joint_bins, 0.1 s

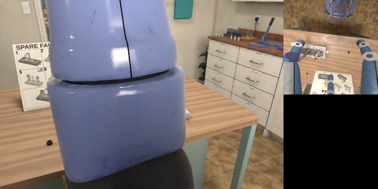R joints -7 9 -9 102 -3 69 -69, 466 -29 1137, 1 -8 -100, 38 92 -7, 142, tips 0 -82 147, 71 41 147, -71 41 147. Torso joints 580. Base. Camera -78 37 1290, 86 -31 -41, -34 -94 -1

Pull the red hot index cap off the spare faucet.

125 134 138 125 129 126 146 255 128 128 128 128 128 128 128 128 128 128 128 128 128
